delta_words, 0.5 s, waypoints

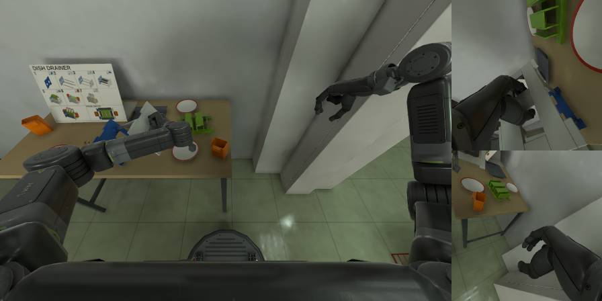R 337 335 398, 0 100 0, -57 0 82, 30, tips 15 24 124, 23 69 125, 7 69 125, -10 40 66, -21 39 60. L -321 464 446, -92 40 0, 1 1 -100, 20, tips 16 -28 125, 24 -63 126, 6 -63 125, -9 -41 64, -21 -39 58. Base. Head 0 52. Camera 629, 0 81 59, 100 0 0

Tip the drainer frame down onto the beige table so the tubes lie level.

R right 0 tipaway 0 open 1t500500500i499500500m500501500r500500500l500500500 L left 2 down 86 tipleft 1 close 11t499499499i500501499m500500500r500500500l500500500 B500500500 E500499
